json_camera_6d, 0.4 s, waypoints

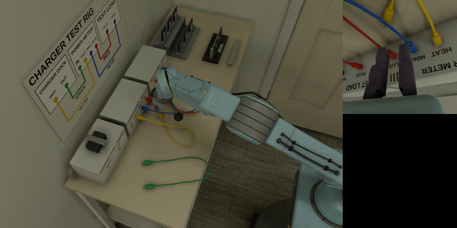R -51 -27 1098, -24 39 89, -61 65 -46, 15. Camera 967, -3 -57 -82
{"arm": {"position": [-0.051, -0.027, 1.098], "rotation": [0.757, 0.649, -0.079, -0.606, 0.651, -0.457], "gripper": 0.015}}

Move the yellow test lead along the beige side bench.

{"arm": {"position": [-0.011, 0.062, 1.072], "rotation": [0.455, 0.811, -0.368, -0.890, 0.394, -0.230], "gripper": 0.015}}
